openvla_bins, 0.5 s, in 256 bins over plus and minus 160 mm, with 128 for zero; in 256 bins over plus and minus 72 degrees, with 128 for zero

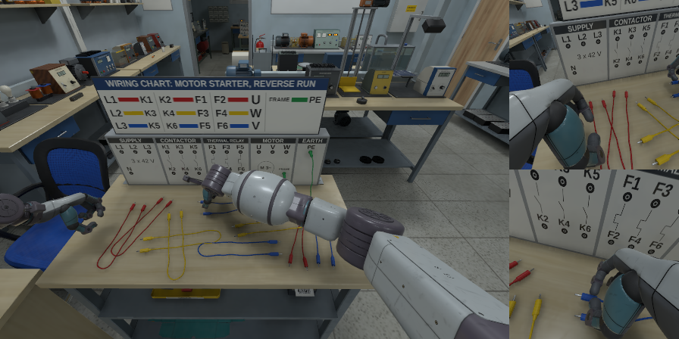R -198 139 908, -34 78 53, 12 -53 84, 0, tips 25 43 133, 32 69 136, 8 56 78. L -544 181 754, 42 68 59, 9 62 -78, 13, tips 24 -35 133, 26 -82 136, 8 -54 93. Base. Head 0 38. Camera 1520, 0 -79 -62

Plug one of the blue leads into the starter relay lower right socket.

176 114 131 111 173 175 0 129 128 127 128 127 127 128 128 128 128 128 128 128 128 128 27 128 128 128 128 128 128 128 128 128 128 128 128 128 128
